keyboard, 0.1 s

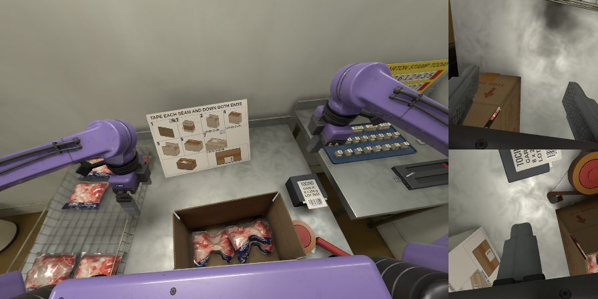R 263 405 298, 0 100 0, 7 0 -100, 0. L -245 483 184, -3 97 -24, -3 24 97, 94. Base. Head -4 54. Camera 733, 0 81 59, 100 0 0

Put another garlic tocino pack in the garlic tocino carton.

L> a26 f9 w7
